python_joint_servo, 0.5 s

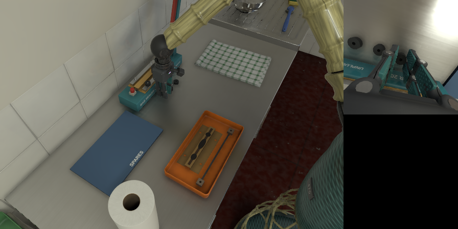R joints 141 34 14 104 -49 -50 44, 730 -365 38, 0 0 -100, 31 95 0, 21. Torso joints 607. Base. Camera 520 365 832, 15 -60 -78, -97 -23 -1
arm.servo_j([2.460, 0.598, 0.249, 1.814, -0.856, -0.871, 0.764])
arm.gripper.move(0.021)
torso.move(0.607)
base.move(0.000, 0.000, 0.000)

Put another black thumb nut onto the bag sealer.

arm.servo_j([2.484, 0.699, 0.401, 1.765, -0.928, -1.082, 0.170])
arm.gripper.move(0.015)
